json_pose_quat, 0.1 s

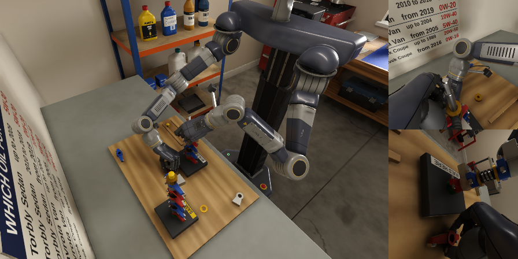R 560 3 28, 28 29 -91, -72 70 0, 11, tips 15 28 124, 16 64 125, 7 43 72, -10 40 64, -21 39 58. L 461 6 210, -12 -45 -88, -97 26 0, 23, tips 17 -20 107, 16 -73 108, 6 -44 74, -10 -40 65, -22 -39 59. Base. Camera 792 462 808, -43 -55 -72, -79 61 1
{"right": {"position": [0.560, 0.003, 0.028], "rotation": [0.191, -0.381, 0.901, 0.081], "gripper": 0.011, "thumb": [0.015, 0.028, 0.124], "index": [0.016, 0.064, 0.125], "middle": [0.007, 0.043, 0.072], "ring": [-0.010, 0.040, 0.064], "little": [-0.021, 0.039, 0.058]}, "left": {"position": [0.461, 0.006, 0.210], "rotation": [0.190, 0.591, -0.770, 0.146], "gripper": 0.023, "thumb": [0.017, -0.020, 0.107], "index": [0.016, -0.073, 0.108], "middle": [0.006, -0.044, 0.074], "ring": [-0.010, -0.040, 0.065], "little": [-0.022, -0.039, 0.059]}, "base": [0.000, 0.000, 0.000]}

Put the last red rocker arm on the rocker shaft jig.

{"right": {"position": [0.560, 0.003, 0.032], "gripper": 0.000, "thumb": [0.015, 0.039, 0.121], "index": [0.017, 0.054, 0.122], "middle": [0.007, 0.043, 0.069], "ring": [-0.009, 0.040, 0.061], "little": [-0.021, 0.040, 0.056]}, "left": {"position": [0.461, 0.006, 0.214], "thumb": [0.016, -0.020, 0.107], "index": [0.016, -0.074, 0.107], "ring": [-0.010, -0.040, 0.066]}}
